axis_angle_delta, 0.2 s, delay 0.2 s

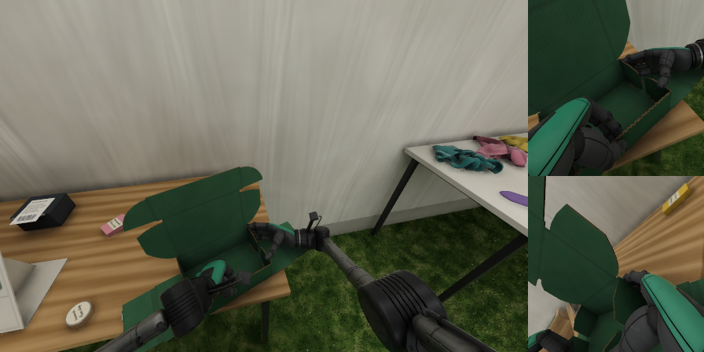R 463 18 841, -53 85 1, 84 53 -12, 96, tips 26 -25 115, 21 120 116, 4 120 117, -13 120 113, -27 111 98. L 334 72 841, -1 -32 -95, -97 -22 8, 0, tips 18 -39 123, 22 -52 124, 6 -49 124, -12 -44 120, -27 -50 109. Base. Head -2 36. Camera 104 -3 1398, 78 -3 -62, -3 -100 0

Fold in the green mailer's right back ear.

right position: -0.5 -0.2 -0.4; rotation: 0.91 0.08 0.42 1.6; thumb: -1.1 0.0 -0.1; index: 0.0 -0.1 0.1; middle: 0.0 -0.1 0.0; ring: 0.0 0.0 0.0; little: -0.1 0.0 0.0
left position: -0.1 0.1 -0.8; rotation: 0.46 0.89 -0.01 1.2; thumb: 0.0 0.1 0.0; index: 0.1 -0.1 0.0; middle: 0.0 -0.1 0.0; ring: 0.0 -0.1 0.0; little: 0.0 -0.2 0.0
base: 0.0 0.0 0.0
